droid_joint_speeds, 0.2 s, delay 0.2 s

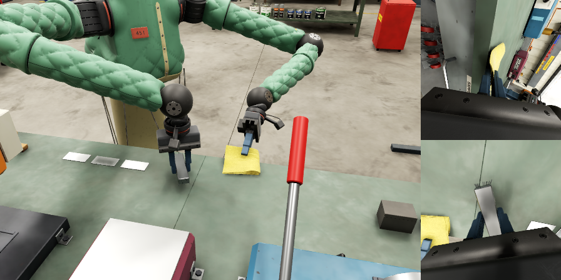R joints 108 41 -120 104 -81 69 -103, 777 -193 46, 0 0 -100, -33 -95 0, 30. L joints 66 47 -83 115 -142 29 127, 785 26 20, 57 -68 -46, 30 -36 89, 5. Torso joints 673. Camera 1492 -519 636, -72 43 -54, 52 85 -2

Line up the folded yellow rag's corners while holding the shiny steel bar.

[0.00, 0.00, 0.00, 0.00, 0.00, 0.00, 0.00, 1.00, 0.20, 0.01, -0.02, 0.06, 0.18, 0.08, 0.00, 1.00, -0.002]
